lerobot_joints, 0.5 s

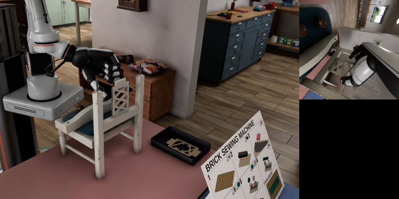R joints 47 -1 117 -88 -70 22, 581 -260 1043, 78 -32 -54, 35 94 -5, 61, tips 21 11 177, 21 125 178, 9 62 99, -14 58 89, -31 56 80. Torso joints 410. Base. Camera 955 -1099 1460, -26 86 -44, 95 31 5
{"j1.pos": 47.1, "j2.pos": -1.1, "j3.pos": 117.1, "j4.pos": -88.3, "j5.pos": -70.0, "j6.pos": 22.3, "grip.pos": 45, "thumb_x.pos": 20.8, "thumb_y.pos": 11.4, "thumb_z.pos": 176.5, "index_x.pos": 21.3, "index_y.pos": 125.2, "index_z.pos": 177.6, "middle_x.pos": 8.8, "middle_y.pos": 62.2, "middle_z.pos": 99.0, "ring_x.pos": -13.9, "ring_y.pos": 57.6, "ring_z.pos": 89.0, "little_x.pos": -30.7, "little_y.pos": 56.3, "little_z.pos": 79.8, "t1.pos": 410.4, "forward.pos": 0.0, "left.pos": 0.0, "turn_left.pos": 0.0}

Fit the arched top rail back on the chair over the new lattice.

{"j1.pos": 49.7, "j2.pos": -7.1, "j3.pos": 121.9, "j4.pos": -88.7, "j5.pos": -73.2, "j6.pos": 23.9, "grip.pos": 46, "thumb_x.pos": 21.4, "thumb_y.pos": 8.5, "thumb_z.pos": 176.4, "index_x.pos": 21.0, "index_y.pos": 124.6, "index_z.pos": 177.5, "middle_x.pos": 8.8, "middle_y.pos": 61.6, "middle_z.pos": 104.5, "ring_x.pos": -13.9, "ring_y.pos": 56.7, "ring_z.pos": 93.8, "little_x.pos": -30.2, "little_y.pos": 56.7, "little_z.pos": 83.0, "t1.pos": 410.4, "forward.pos": 0.0, "left.pos": 0.0, "turn_left.pos": 0.0}
